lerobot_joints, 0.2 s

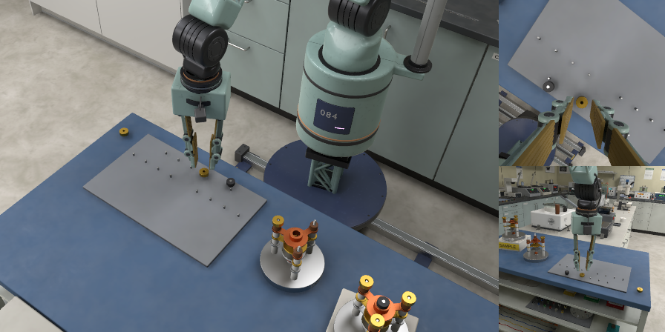R joints 20 28 113 0 39 -33, 664 -229 933, 1 0 -100, 22 -97 0, 33. Torso joints 27. Base. Camera 1555 172 1939, -66 -21 -73, -34 94 4
{"j1.pos": 20.0, "j2.pos": 27.7, "j3.pos": 113.4, "j4.pos": 0.3, "j5.pos": 38.7, "j6.pos": -33.1, "grip.pos": 19, "t1.pos": 27.0, "forward.pos": 0.0, "left.pos": 0.0, "turn_left.pos": 0.0}

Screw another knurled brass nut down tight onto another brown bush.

{"j1.pos": 19.8, "j2.pos": 28.3, "j3.pos": 113.5, "j4.pos": -0.2, "j5.pos": 38.1, "j6.pos": -32.3, "grip.pos": 19, "t1.pos": 26.9, "forward.pos": 0.0, "left.pos": 0.0, "turn_left.pos": 0.0}
